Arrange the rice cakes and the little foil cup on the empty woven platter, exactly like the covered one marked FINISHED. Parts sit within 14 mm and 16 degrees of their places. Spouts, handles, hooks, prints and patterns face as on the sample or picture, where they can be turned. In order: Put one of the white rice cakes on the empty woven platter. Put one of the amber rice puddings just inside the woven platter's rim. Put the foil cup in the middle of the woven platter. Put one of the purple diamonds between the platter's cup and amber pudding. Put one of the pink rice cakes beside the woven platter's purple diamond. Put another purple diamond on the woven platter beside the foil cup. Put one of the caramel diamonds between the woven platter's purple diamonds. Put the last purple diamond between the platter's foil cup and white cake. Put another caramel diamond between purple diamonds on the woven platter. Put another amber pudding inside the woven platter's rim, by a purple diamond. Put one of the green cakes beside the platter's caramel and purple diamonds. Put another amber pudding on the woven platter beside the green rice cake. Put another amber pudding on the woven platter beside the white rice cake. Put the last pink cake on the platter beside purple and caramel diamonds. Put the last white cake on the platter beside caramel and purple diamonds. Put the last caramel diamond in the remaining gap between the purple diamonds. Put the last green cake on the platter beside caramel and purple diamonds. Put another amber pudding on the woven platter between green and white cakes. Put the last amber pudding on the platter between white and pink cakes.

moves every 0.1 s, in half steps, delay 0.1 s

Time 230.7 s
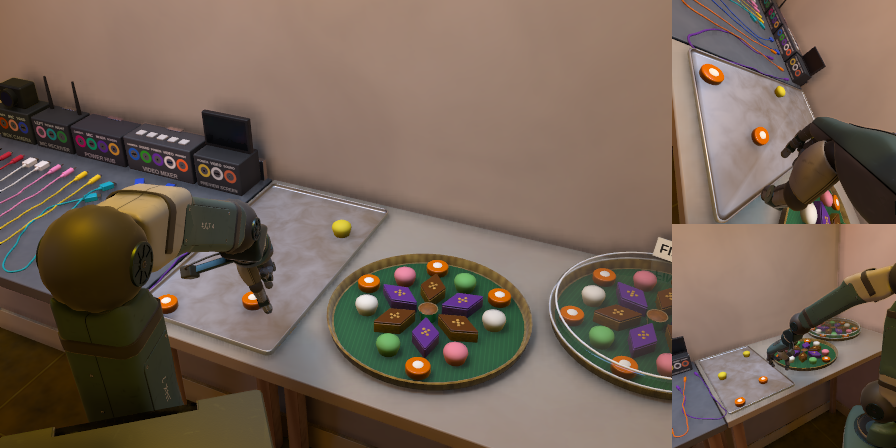C533 R463697503522597501494500600030t515516624i515578625m507543574e439604397

R423504523503464490500
R423504523503466490500
R421504523505466490500
R421504523505466490500
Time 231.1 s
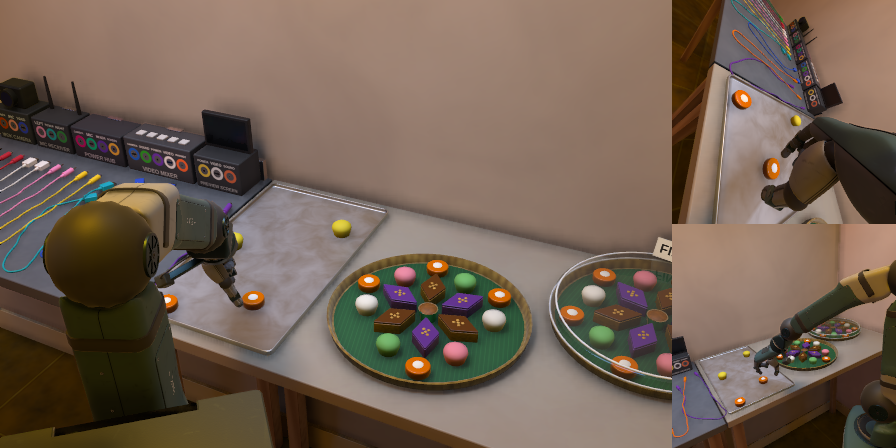C533 R449698507529595509469500595030t515516624i515578625m507543574e441604399

R421506523507466489500
R422508521507466489500
R422510521508466488500
R426512519509468490500
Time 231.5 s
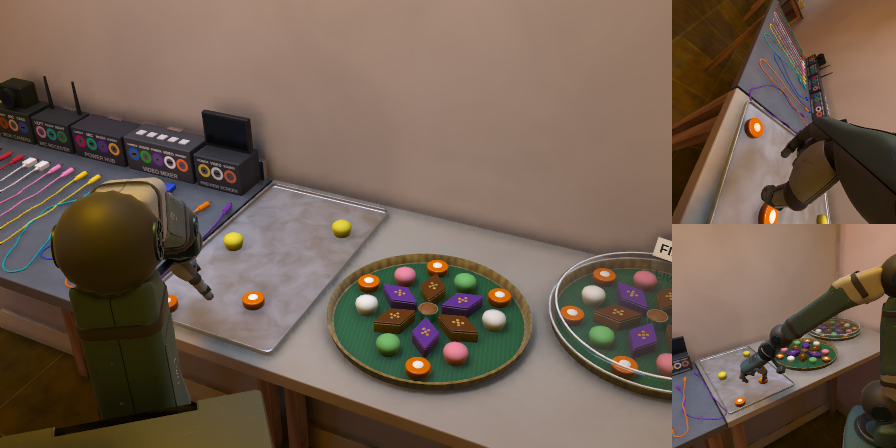C533 R434699513533592521447500585030t515516624i515578625m507543574e441604403

R430514518509472490500
R445516514508478493500
R460518509505484496500
R478512504
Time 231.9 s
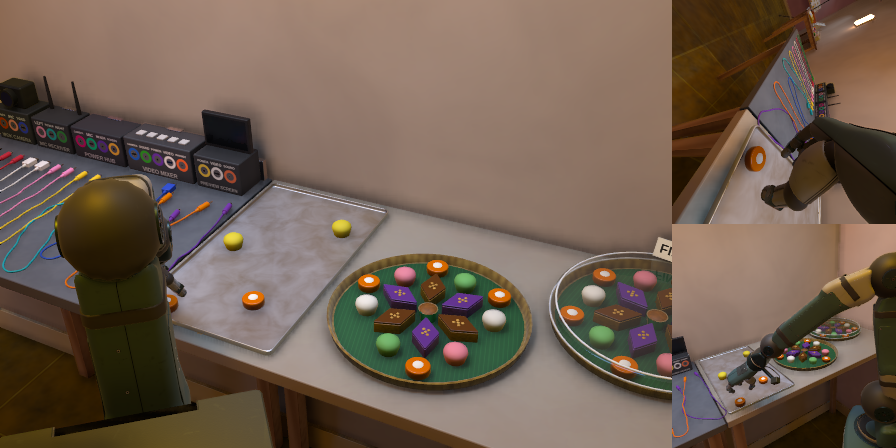C533 R421701517535588533431500572030t515516624i515578625m507543574e440604409

hold
R497500499
hold
hold
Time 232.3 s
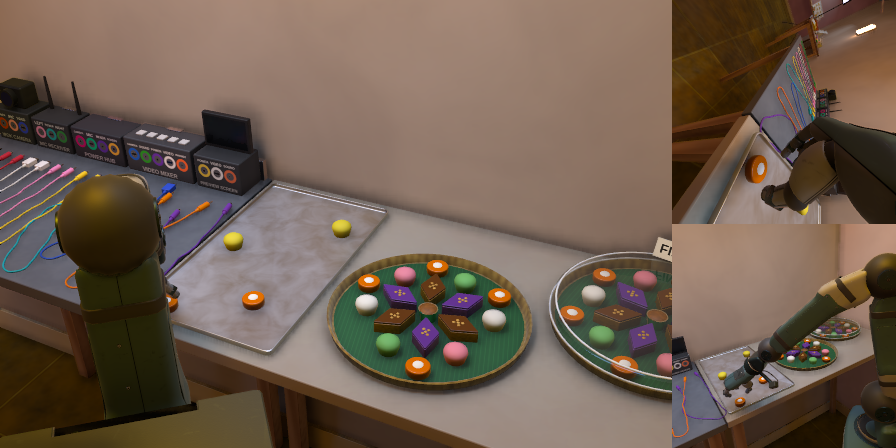C533 R418703518534587535429500570030t515516624i515578625m507543574e439604411

hold
R500514500
R501528502502500499500
R501536502
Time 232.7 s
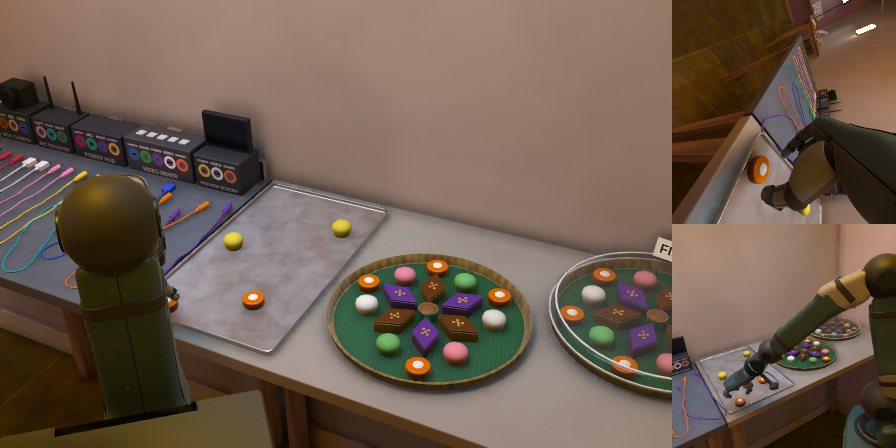C533 R418705518534587535429500570030t515516624i515578625m507543574e439604412

R502532499t500505500i500495500
R501524497
R500514500t500505500
R500506500t500504500i500496500
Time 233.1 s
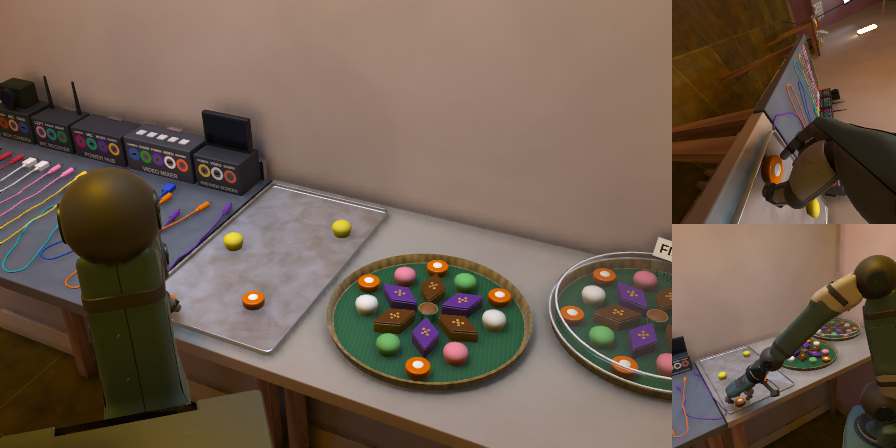C533 R419711518534587535429500570023t515520624i515574625m507543574e438605417

R500504500i500496500
Rt500503500
Rt500501500i500499500
Rt501502500i501497500m500501498
Rm500500497
R500498500t501504500i501496500m500500497
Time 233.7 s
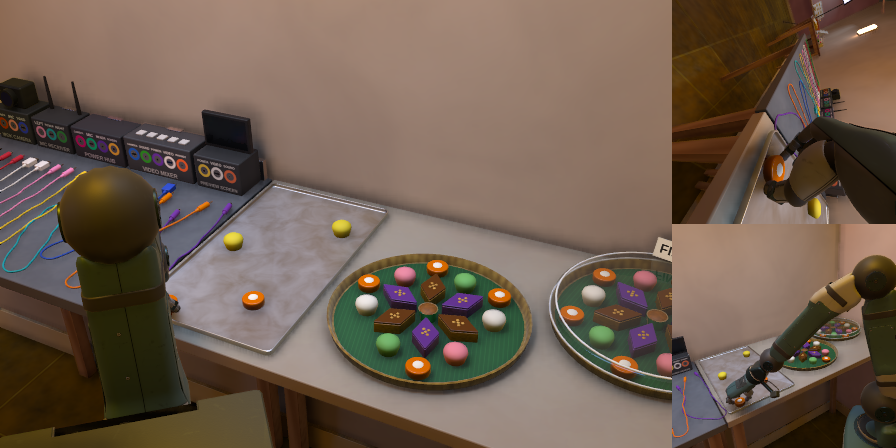C533 R419711518534587535429500570021t515522624i515572625m507543573e438605417

R500490500m500500497
R500478500t500504499i500496499
R500462500t500504499i500495499
R504454499t500504499m500500499
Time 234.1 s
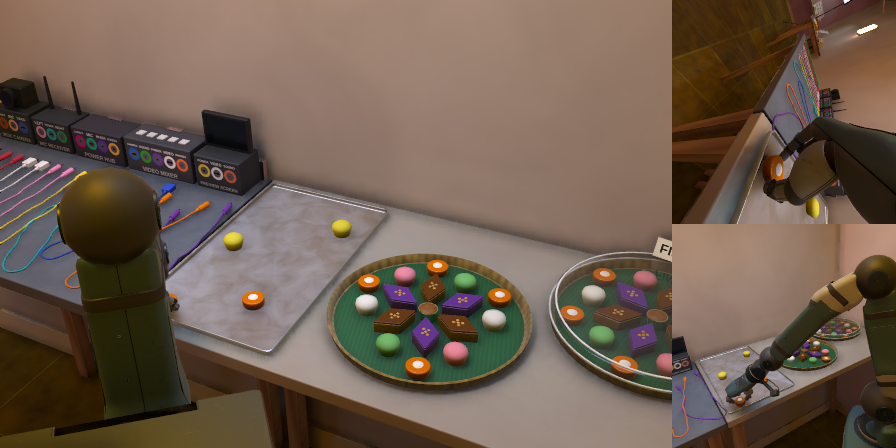C533 R419709518534587535429500570019t516523624i515571625m507544569e438605415

R525456493500506500500
R551466487500512500500
R576474480500518500500
R591482476500522500500
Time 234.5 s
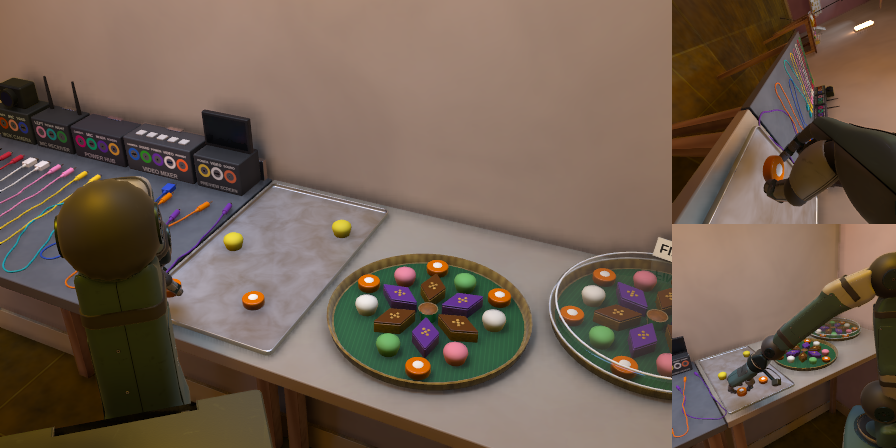C533 R423701516535587534431499573018t516523624i515570625m507544568e440604408

R600488475500526500500
R603494474497526499500
R606496475499528498500
R608496474499528498500
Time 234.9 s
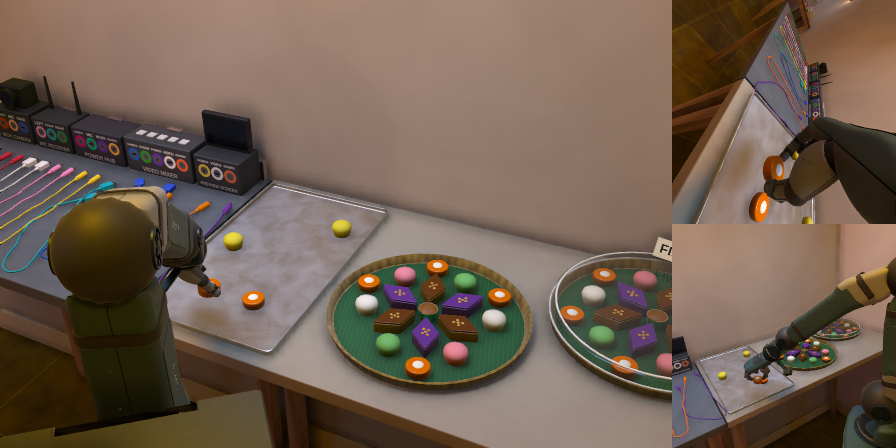C533 R442698511540587527444500583018t516523624i515570625m507544568e441604399

R608498474499530498500
R608500474499530498500
R610504474499530498500
R609504472499530498500
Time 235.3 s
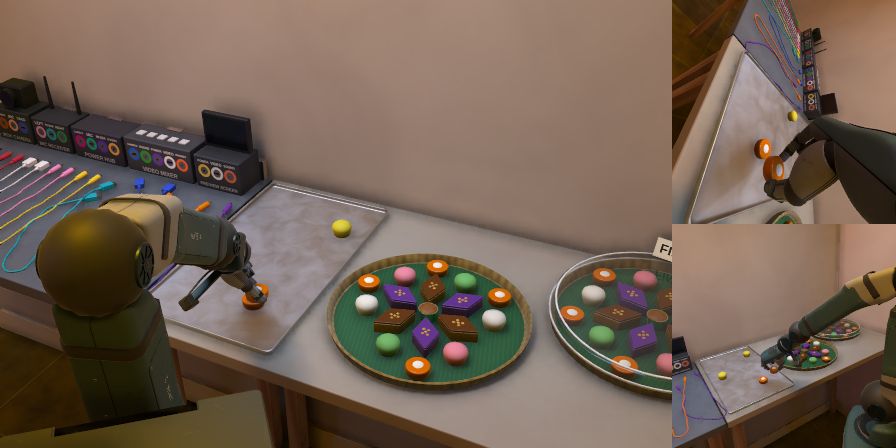C533 R463698505545587519462500593018t516524624i515569625m507544568e439605395

R609506472499530498500
R607508472499530498500
R602514474499528498500
R593516475499524498500
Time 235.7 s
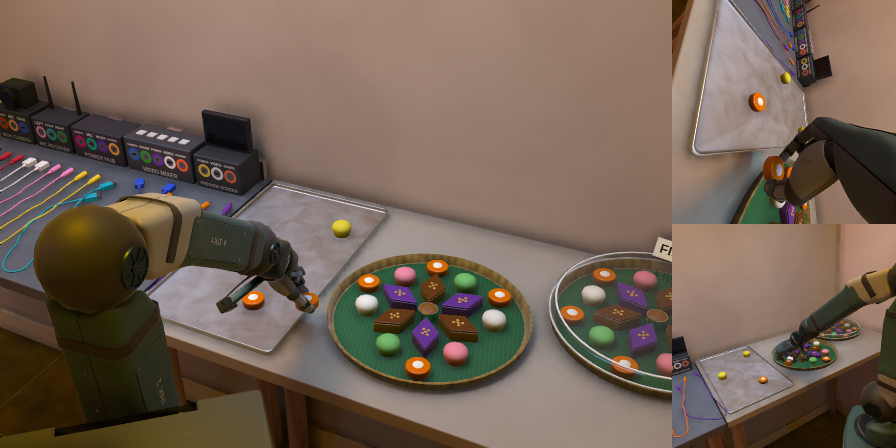C533 R483699499548587509482500598018t516524624i515569625m507544568e438604398

R572520481499518498500
R548520486499512498500
R527514492
hold
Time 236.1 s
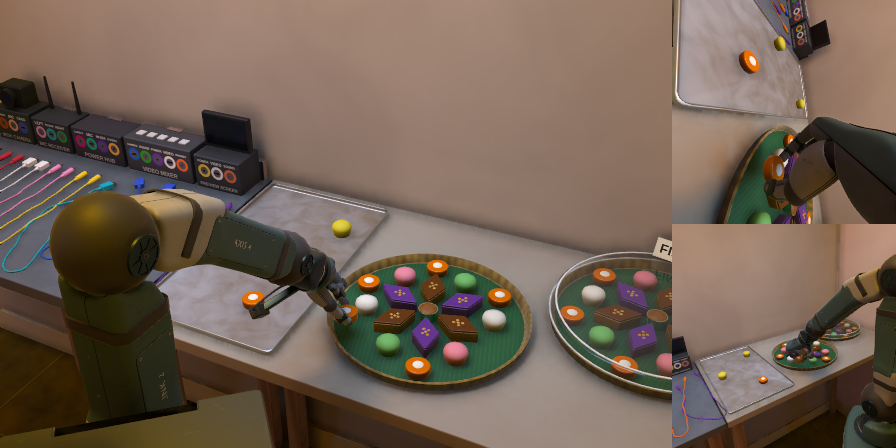C533 R497703496549587502495500600018t516524624i515569625m507544568e441604403

R504500499502502499500
hold
hold
R503514501
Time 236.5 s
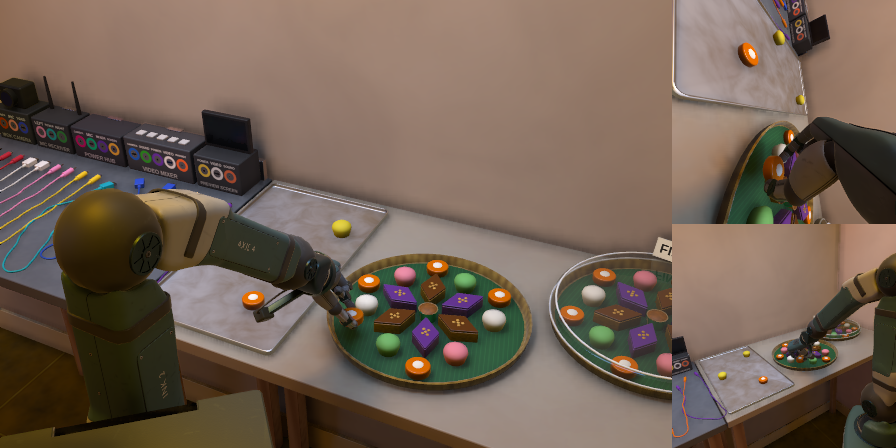C533 R499703495549587502496500600018t516524624i515569625m507544568e441604404

R503528501
R503534501
R500530500
R499522498
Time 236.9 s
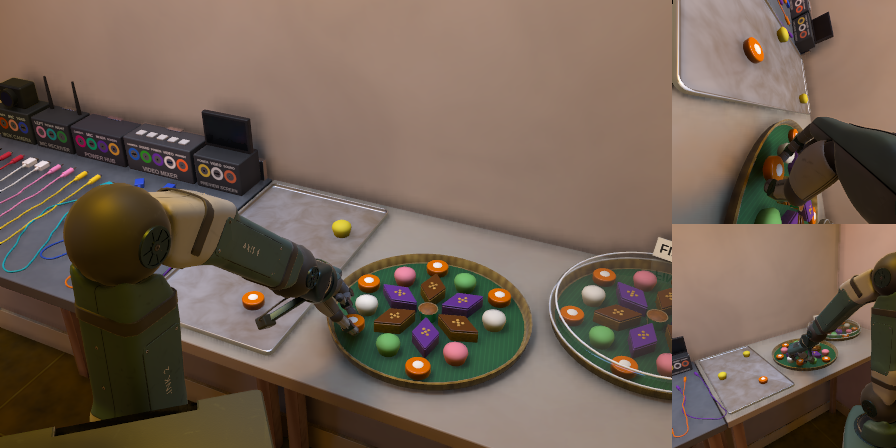C533 R499708495549587502496500600018t516524624i515569625m507544568e443604407

R500514500t500503500i500498500
R500508500t500501500i500499500
Rt500499500i500501500
Rt500496500i500503500
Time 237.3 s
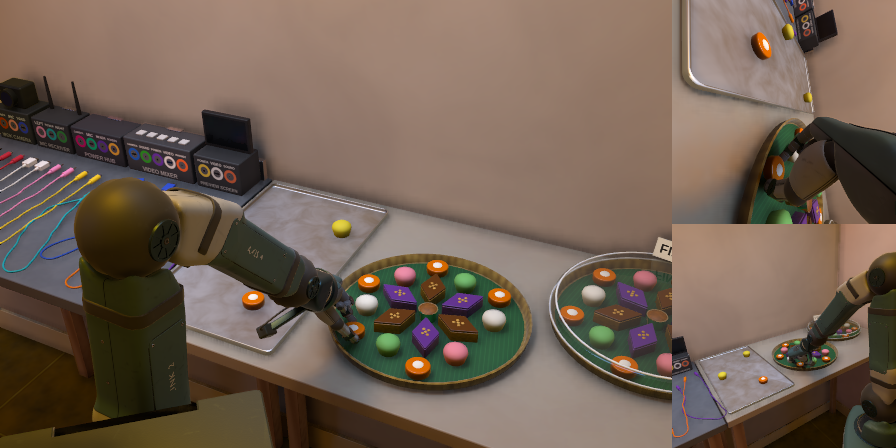C533 R499711495549587502496500600018t516524624i515570625m507544568e444604409

R500502500t500495500i500505500
hold
Rt500497500i500503500m500500503
Ri500502500m500500504
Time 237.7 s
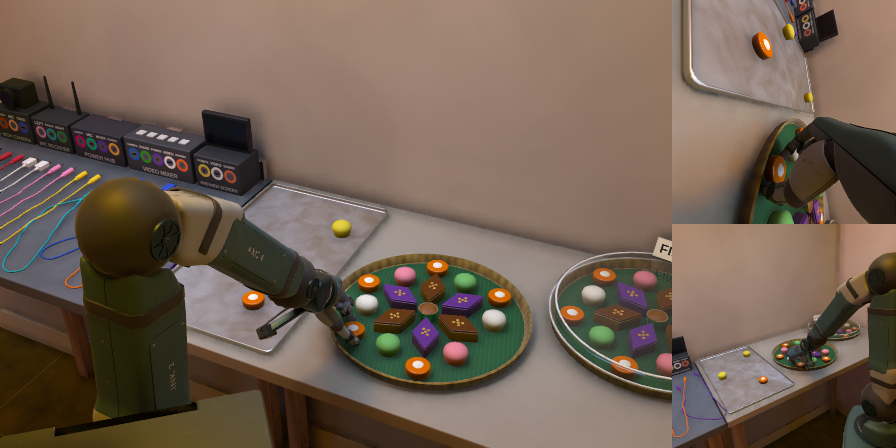C533 R499711495549587502496500600024t515519624i515574625m507544568e444604409

Rm500500504
Rt500499500m500500503
hold
hold
R500488500
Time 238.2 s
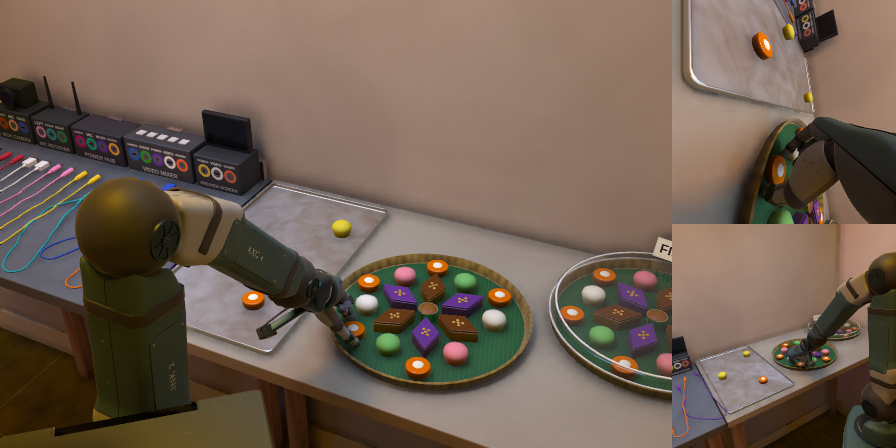C533 R499711495549587502496500600027t515517624i515576625m507543574e444604409

R500474500
R500460500
R497454503t500498500i500502500
R481456512499502509500
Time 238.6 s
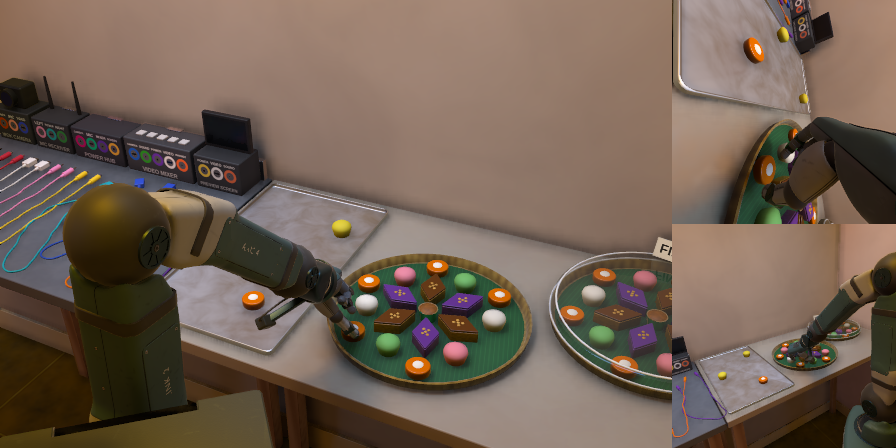C533 R499705495549587502496499600027t515517624i515576625m507543574e442604406

R461460521498504518500i500502500
R441470535498506524500
R425480545500508528500
R416488549501508530500
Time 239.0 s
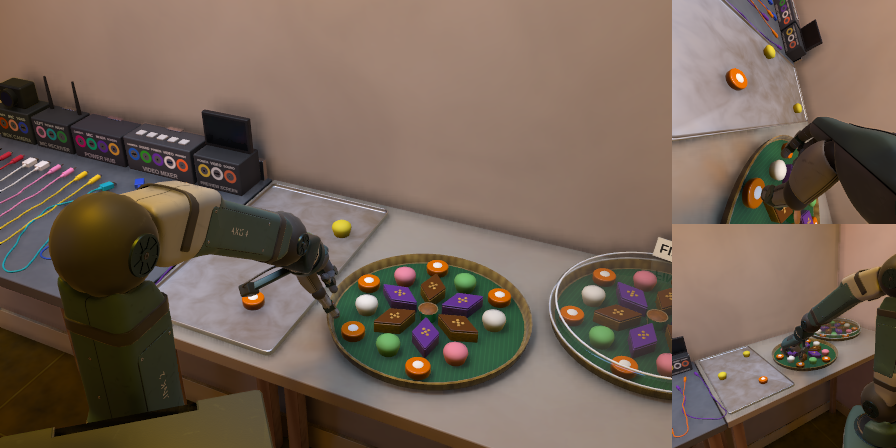C533 R490698500538593500499500600030t515516624i515578625m507543574e440604402

R412494550501508530500
R410500549502508527500
R410506549502510527500
R415512547503510525500
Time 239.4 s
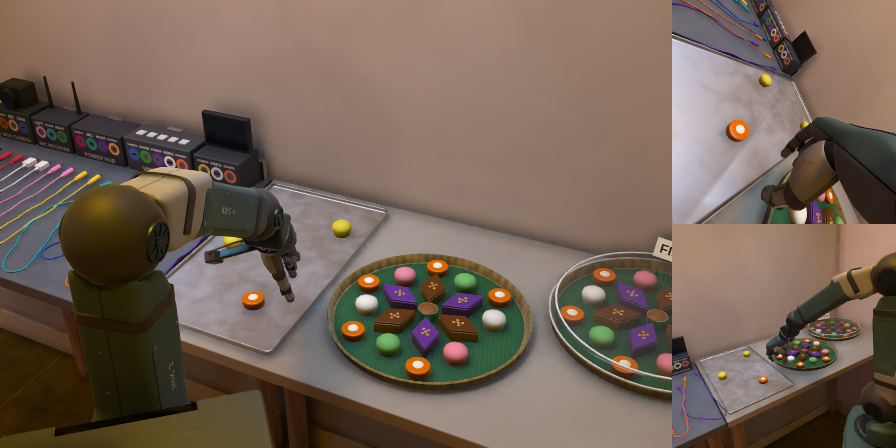C533 R472697510519598499505500600030t515516624i515578625m507543574e442604406

R424518542501508521500
R443522530501506515500
R462524519502504510500
R480516510
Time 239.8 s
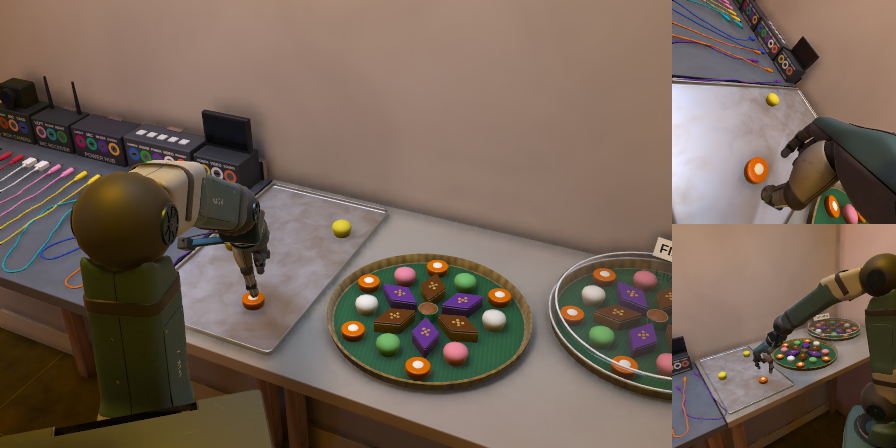C533 R459701517505600499511500599030t515516624i515578625m507543574e443605413

R491506504
hold
hold
hold
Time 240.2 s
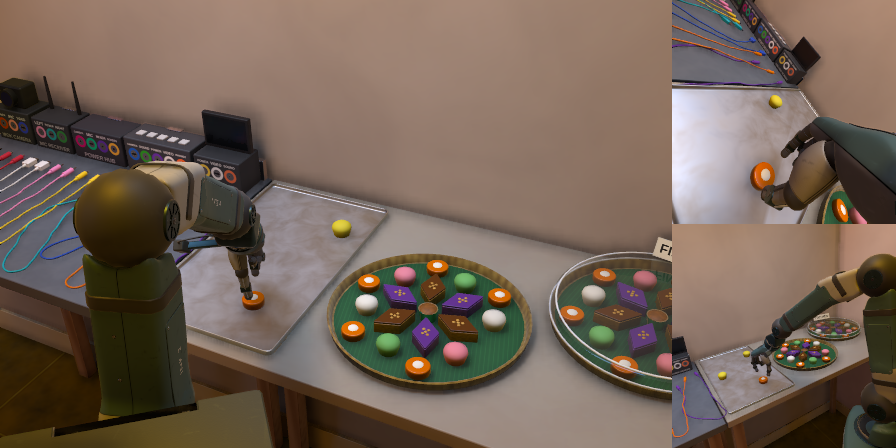C533 R457703518504600500511500599030t515516624i515578625m507543574e443605415

hold
R500514500
R500528500
R500536500
R500532500t500505500i500495500
R500524500
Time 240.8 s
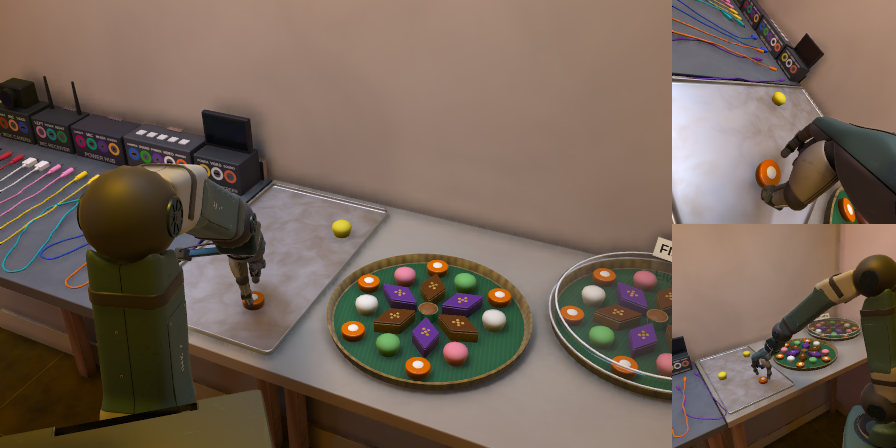C533 R457707518504600500511500599030t515516624i515578625m507543574e443605417

R500514500t500505500i500495500
R500508500t500504500i500495500
Rt500504500i500495500
Ri500499500
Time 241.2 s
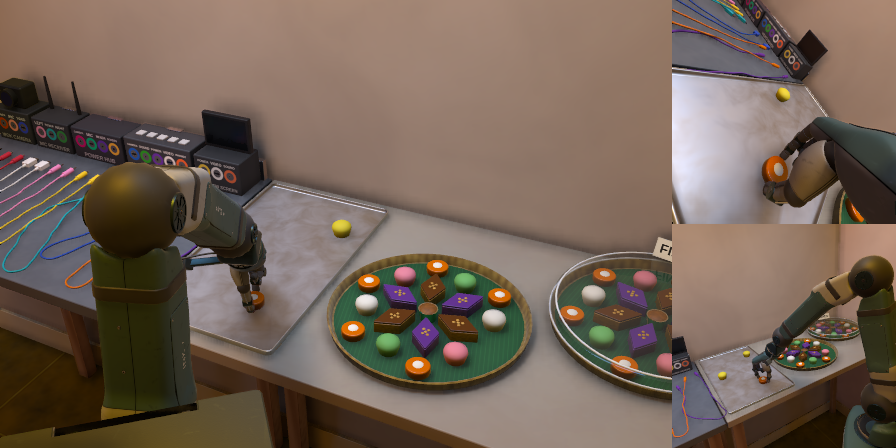C533 R457711518504600500511500599022t515521624i515572625m507543574e444606420

Ri500497499
Rm500500498
Rt500504499i500495499m500500497
Rm500500497
R500490500i501496500m500500497
R500478500
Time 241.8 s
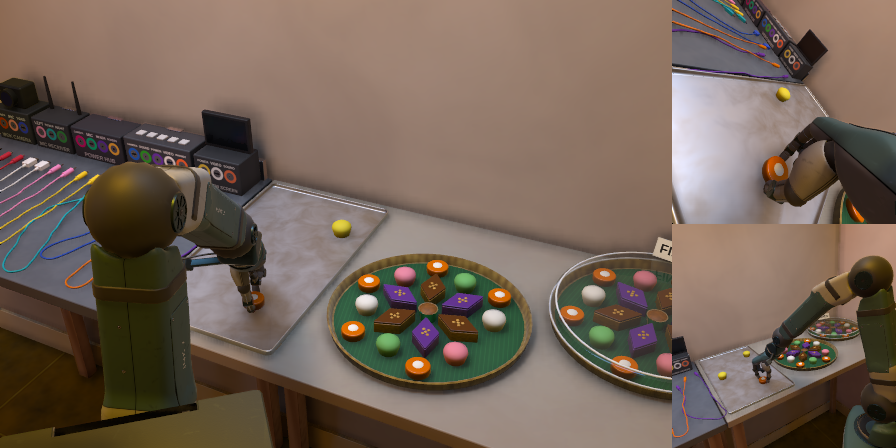C533 R457711518504600500511500599020t515522624i515571625m507543571e444606420

R500462500
R506454498500502500500
R528456489500508500500
R556466479500514500500
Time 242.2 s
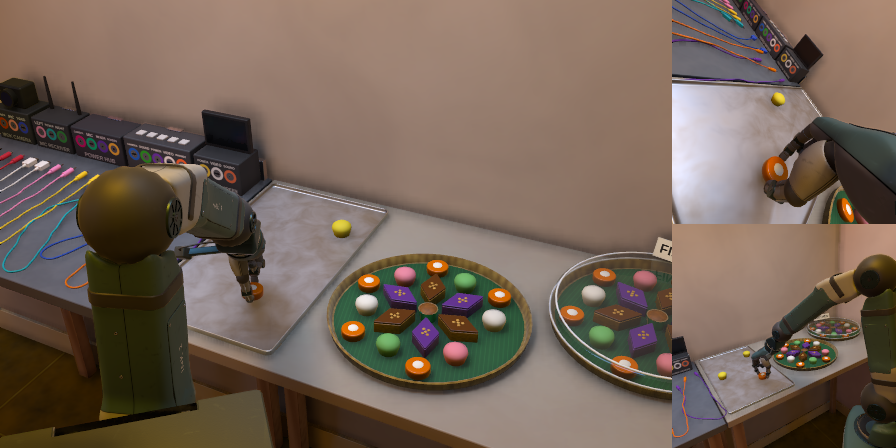C533 R457704518504600500512500599019t515523624i515570625m507543569e443605416

R584476468500522500500
R601484462500526500500
R610490458498530501500
R615492459497530499500
